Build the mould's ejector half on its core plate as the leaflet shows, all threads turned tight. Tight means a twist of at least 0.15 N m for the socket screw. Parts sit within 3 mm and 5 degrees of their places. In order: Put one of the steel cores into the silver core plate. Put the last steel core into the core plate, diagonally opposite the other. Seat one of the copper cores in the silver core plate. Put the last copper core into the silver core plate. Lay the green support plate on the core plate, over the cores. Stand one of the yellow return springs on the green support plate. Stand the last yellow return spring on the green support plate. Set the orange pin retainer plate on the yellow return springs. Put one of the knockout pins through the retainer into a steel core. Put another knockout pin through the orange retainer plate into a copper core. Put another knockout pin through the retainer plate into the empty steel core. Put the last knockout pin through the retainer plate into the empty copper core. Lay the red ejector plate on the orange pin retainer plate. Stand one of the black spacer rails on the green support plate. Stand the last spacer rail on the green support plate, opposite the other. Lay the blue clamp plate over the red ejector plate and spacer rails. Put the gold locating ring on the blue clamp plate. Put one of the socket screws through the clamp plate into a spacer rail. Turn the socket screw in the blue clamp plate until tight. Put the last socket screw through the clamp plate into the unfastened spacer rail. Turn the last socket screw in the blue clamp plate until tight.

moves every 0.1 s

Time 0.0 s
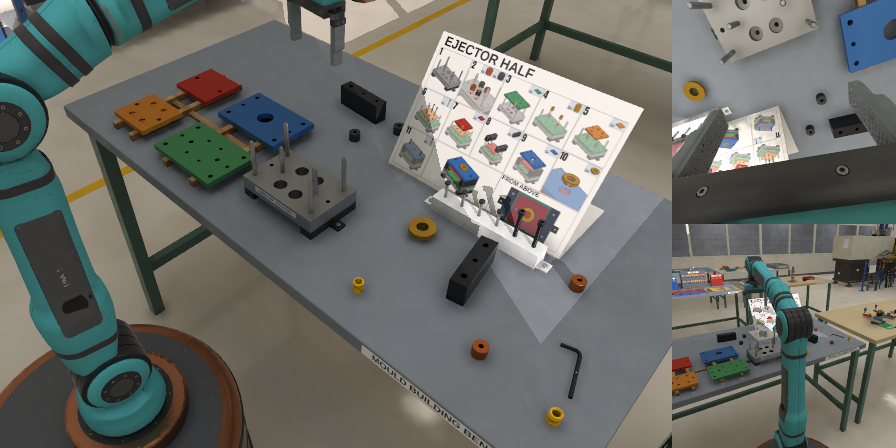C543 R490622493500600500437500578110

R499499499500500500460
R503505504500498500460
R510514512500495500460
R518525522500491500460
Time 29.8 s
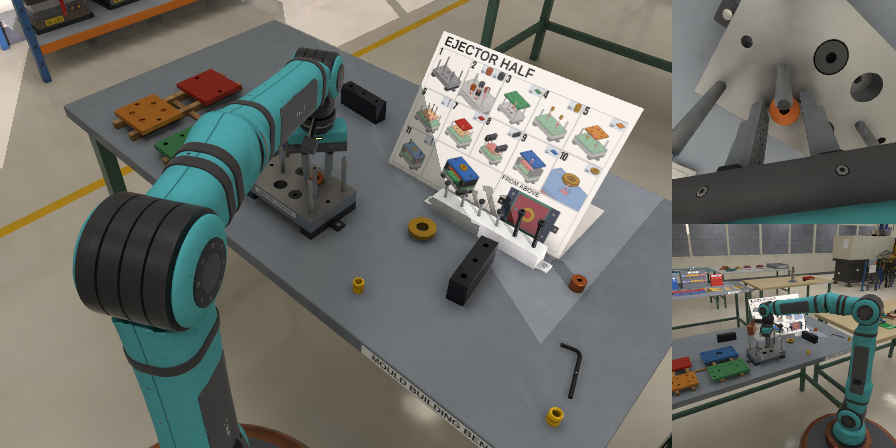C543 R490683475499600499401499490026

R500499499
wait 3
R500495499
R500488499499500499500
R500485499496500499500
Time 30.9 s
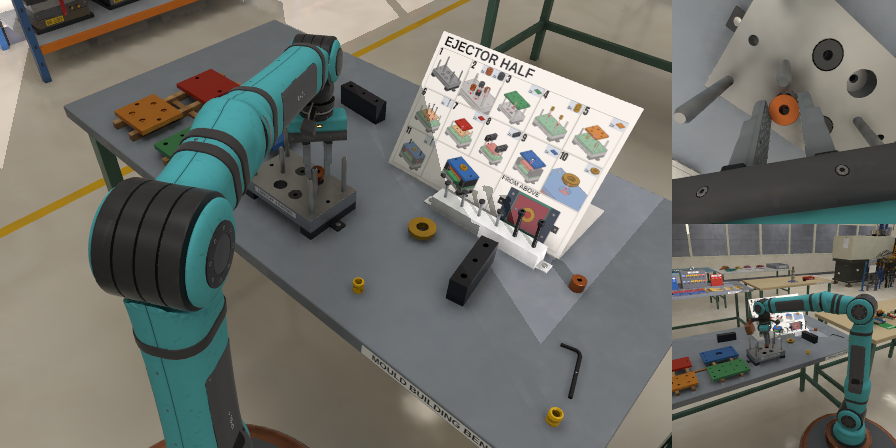C543 R490679475501599485401499490026

R499499500477500498500
R499499500477500497500
R500499500478500497500
R499499500480500498500
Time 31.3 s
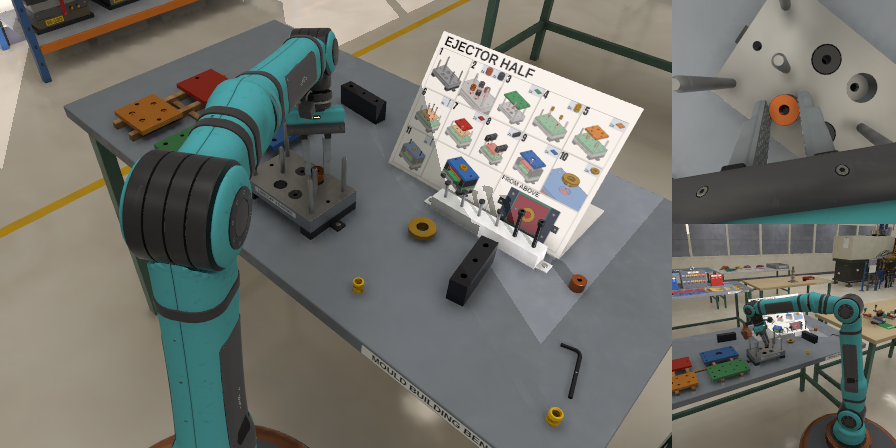C543 R490679476504592460401500490026

R500499500484500498500
R500498500489500499500
hold
hold
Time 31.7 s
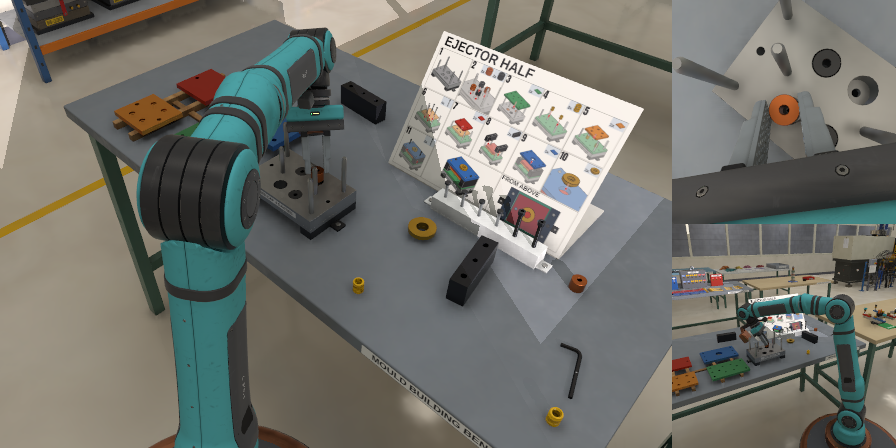C543 R490679476505585447401500490026

hold
hold
R499500499499500499500
R499502499498500499500
hold
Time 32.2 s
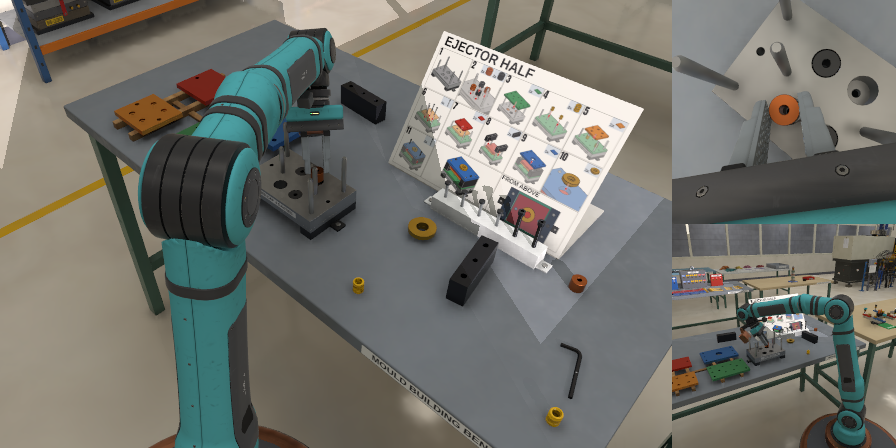C543 R490679476506584446401500490026

hold
hold
R499498498
hold
hold
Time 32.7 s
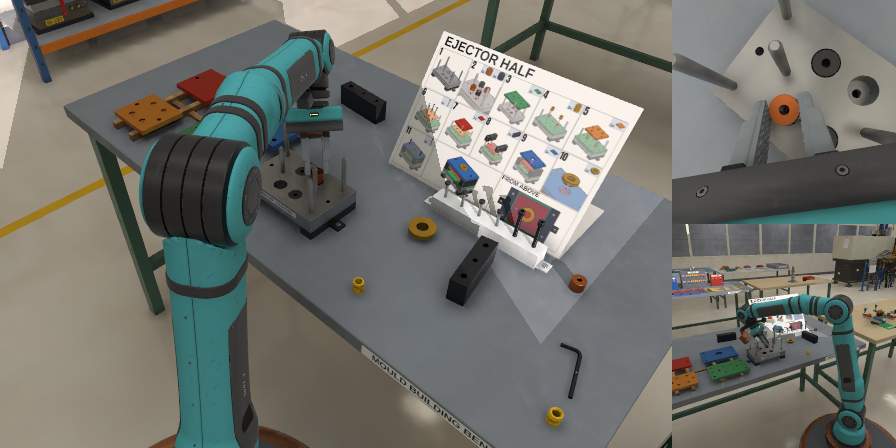C543 R490680476506583445401500490026

R499499499
hold
R499502499
R500505499
R500507499
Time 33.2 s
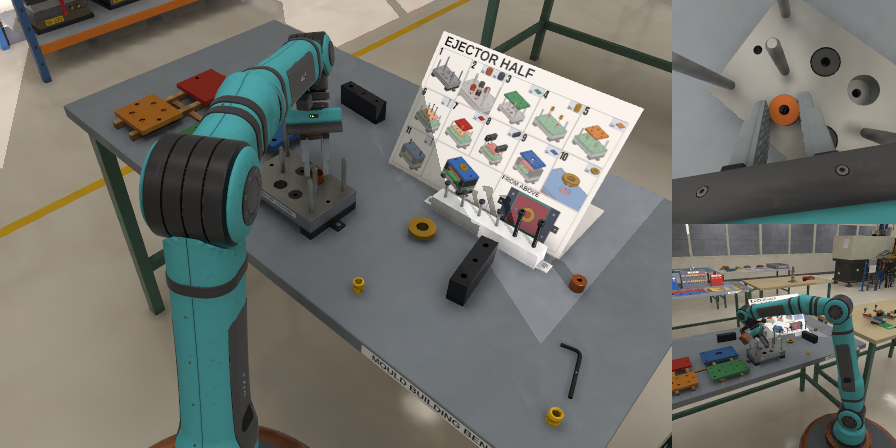C543 R490681476506583445401500490026

R500507499
hold
hold
hold
hold
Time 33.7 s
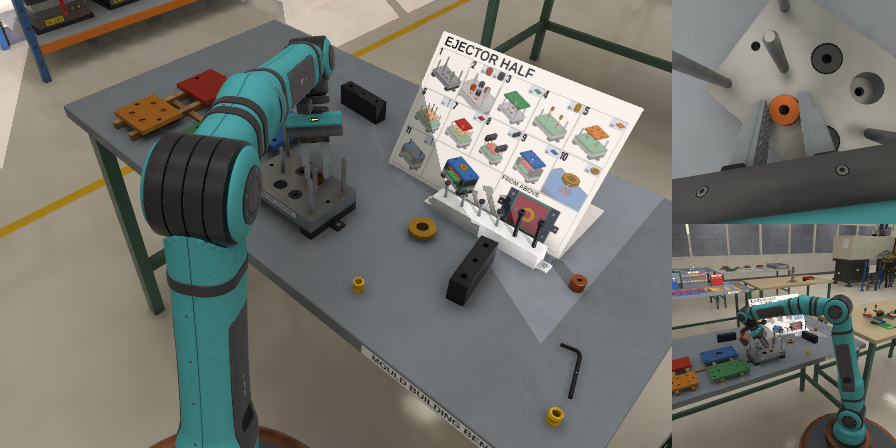C543 R490683476506583445401500490026

R500499498500500500510
hold
hold
R499499499
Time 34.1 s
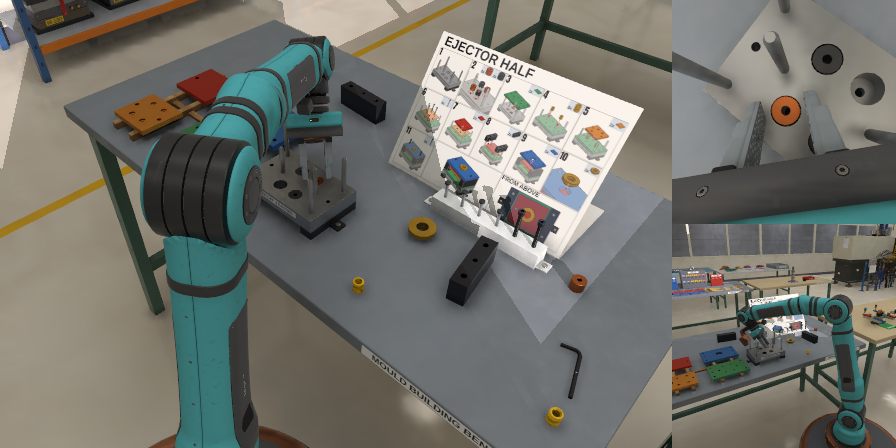C543 R490683476506583445401500490036

hold
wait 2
R500486499504500500507
R500472500508500501500
R500458502515500501500
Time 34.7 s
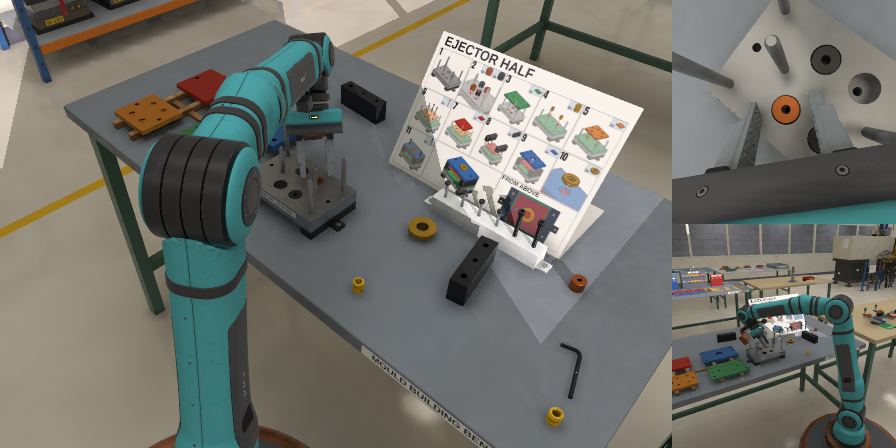C543 R490680476506585448401500490043

R500452503520499502500
R504450501523498503500
R512452497522495504500
R529465487518490504500
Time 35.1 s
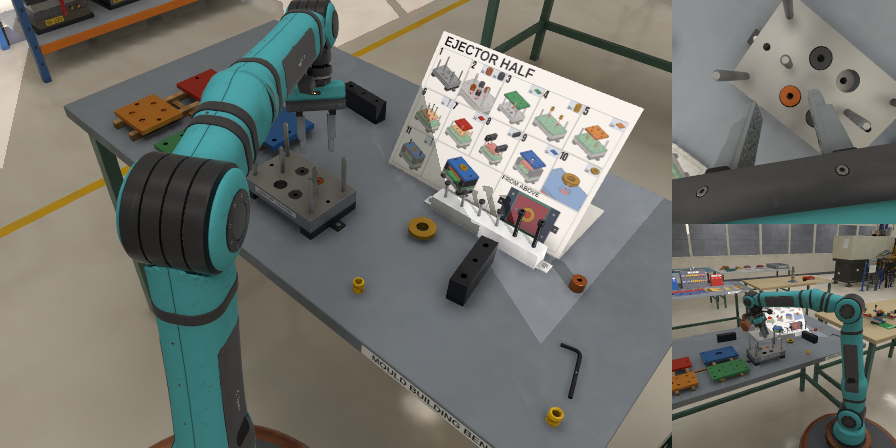C543 R491665477503595469401500488043

R546481478512484504500
R558494470507480503500
R563500467504477503500
R564502466503477503500
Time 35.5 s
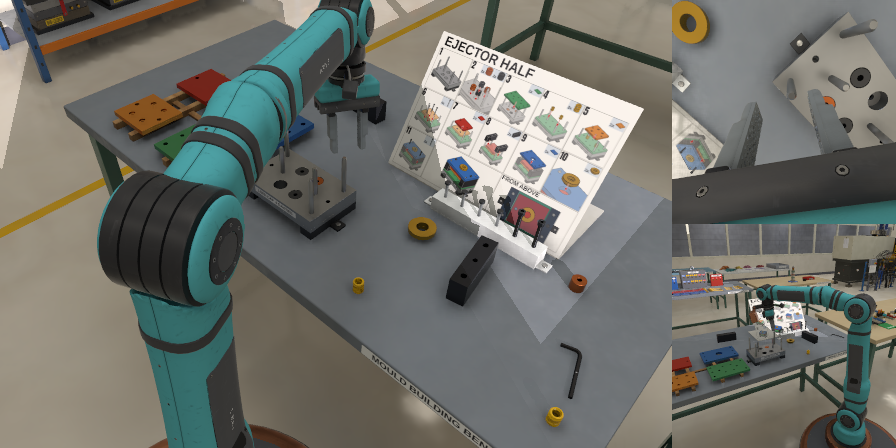C543 R508660469504598480405497468043

R564503465503477502500
R565503464503477502500
R565503464503476502500
R565503464502476502500
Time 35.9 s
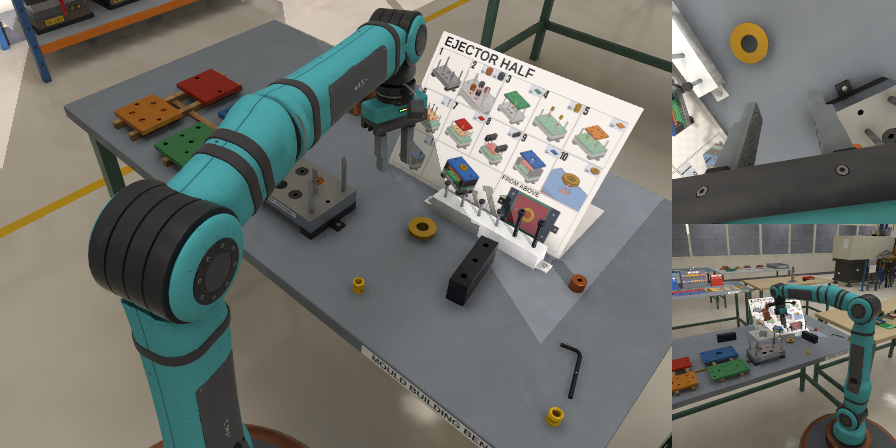C543 R529662458505599485417496444043

R565504465502476502500
R565504465502477502500
R565504465502477502500
R564503465502477502500
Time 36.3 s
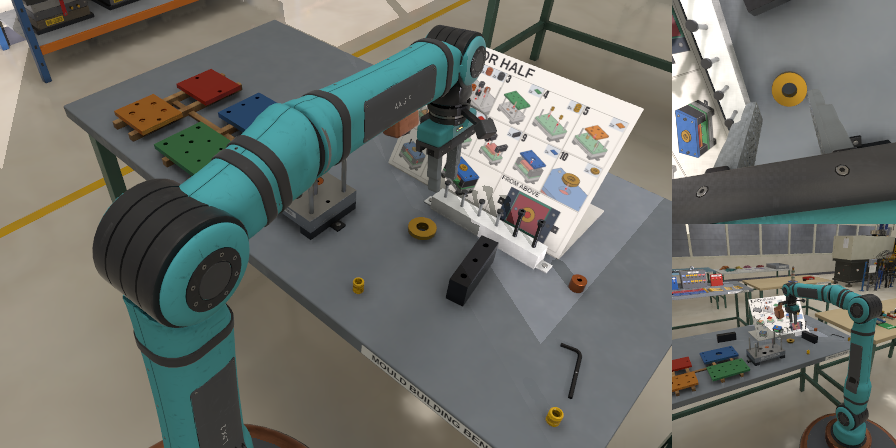C543 R550663447505599490435495424043

R564503465502477502500
R564503465502477503500
R565504465502477503500
R565504465502477503500
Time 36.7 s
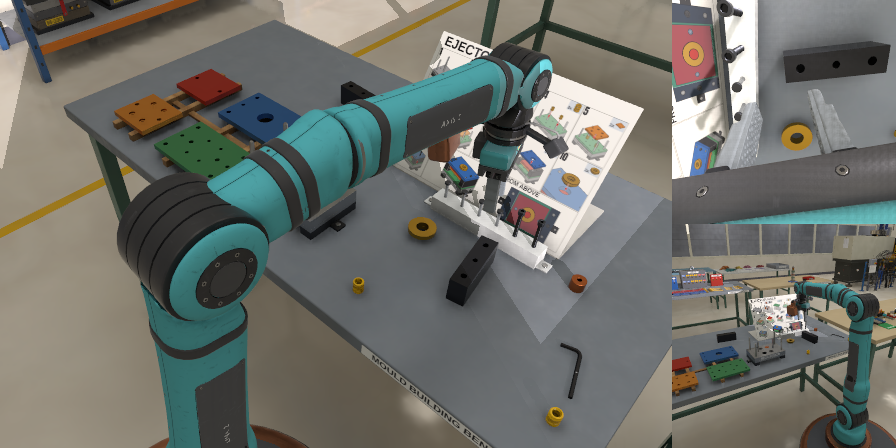C543 R571664436504600494457496410043

R564504465503477502500
R564504466503477502500
R563506466502477502500
R560517468502478502500
